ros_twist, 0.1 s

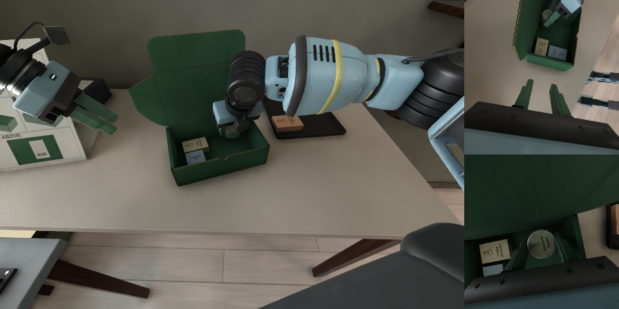R 626 -143 51, 42 1 -91, 4 -100 0, 51. L 603 136 156, 1 -55 -84, -100 -4 2, 34. Base. Head -17 48. Camera 234 -24 394, 64 -20 -74, -29 -96 0

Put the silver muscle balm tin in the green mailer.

right_twist: {linear: {x: 0.006, y: -0.004, z: -0.086}, angular: {x: 0.00, y: 0.00, z: 0.00}}
right_gripper: {position: 0.050}
left_twist: {linear: {x: 0.000, y: 0.000, z: 0.000}, angular: {x: 0.00, y: 0.00, z: 0.00}}
left_gripper: {position: 0.034}
cmd_vel: {linear: {x: 0.000, y: 0.000}, angular: {z: 0.00}}
head: {pan: 0.00, tilt: 0.00}
